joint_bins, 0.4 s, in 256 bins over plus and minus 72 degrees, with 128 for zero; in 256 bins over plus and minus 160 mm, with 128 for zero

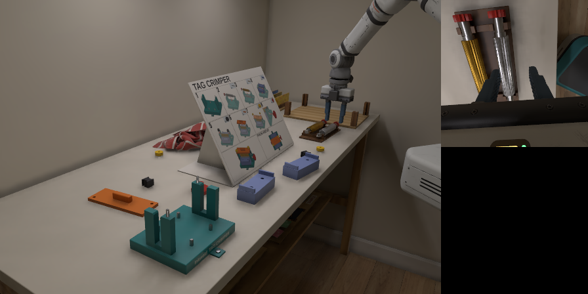R joints 1 53 83 0 45 56, 687 -13 70, 0 0 -100, -84 -54 0, 44. Torso joints 547. Base. Camera -431 866 437, 88 -33 -34, -34 -94 2

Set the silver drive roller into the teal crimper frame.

126 136 123 128 125 128 102 128 128 128 128
